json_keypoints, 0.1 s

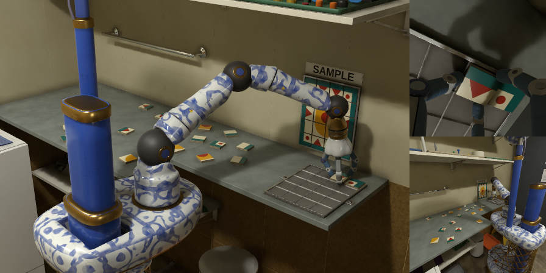R 596 -300 24, 15 -7 -99, 4 -100 7, 52, tips 0 -30 146, 32 19 146, -29 18 146. Base. Camera -816 -1154 838, 63 67 -39, 73 -68 1
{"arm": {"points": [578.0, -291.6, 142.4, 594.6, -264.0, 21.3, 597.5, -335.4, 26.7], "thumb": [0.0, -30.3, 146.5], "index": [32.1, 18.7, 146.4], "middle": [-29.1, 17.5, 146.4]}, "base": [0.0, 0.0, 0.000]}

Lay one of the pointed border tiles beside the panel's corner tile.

{"arm": {"points": [584.1, -290.6, 142.8, 595.0, -271.0, 21.6, 597.5, -327.0, 25.7], "thumb": [0.0, -28.2, 146.0], "index": [19.8, 15.2, 143.4], "middle": [-17.5, 15.1, 143.5]}}
